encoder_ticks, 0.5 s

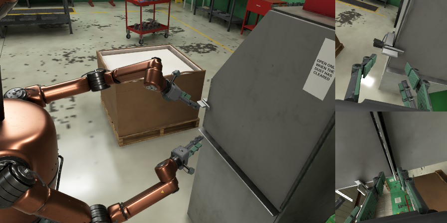R joints 45 12 9 76 -119 29 40, 903 -137 867, 91 41 0, 0 0 -100, 38. L joints 105 27 -45 59 -142 80 46, 895 -32 1060, 82 0 -58, 0 -100 0, 85. Torso joints 211. Camera 318 -884 1697, 38 73 -57, 91 -42 7
2558,2180,2151,2908,696,2377,2503,38,3243,2351,1532,2721,427,2957,2576,85,211

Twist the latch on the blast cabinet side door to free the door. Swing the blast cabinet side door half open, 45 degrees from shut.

2646,2168,2133,2746,798,2313,2376,26,3242,2310,1535,2582,416,2858,2520,73,211
